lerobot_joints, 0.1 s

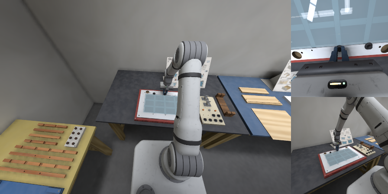R joints 1 43 100 0 37 2, 609 -14 52, -1 0 -100, 6 100 0, 12. Torso joints 513. Base. Camera 0 152 738, 63 2 -78, 3 -100 0
{"j1.pos": 1.5, "j2.pos": 43.0, "j3.pos": 100.4, "j4.pos": 0.1, "j5.pos": 37.1, "j6.pos": 2.1, "grip.pos": 10, "t1.pos": 512.7, "forward.pos": 0.0, "left.pos": 0.0, "turn_left.pos": 0.0}

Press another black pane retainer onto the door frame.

{"j1.pos": 1.5, "j2.pos": 43.9, "j3.pos": 100.2, "j4.pos": 0.1, "j5.pos": 36.5, "j6.pos": 2.1, "grip.pos": 0, "t1.pos": 512.5, "forward.pos": -0.1, "left.pos": 0.0, "turn_left.pos": 0.0}
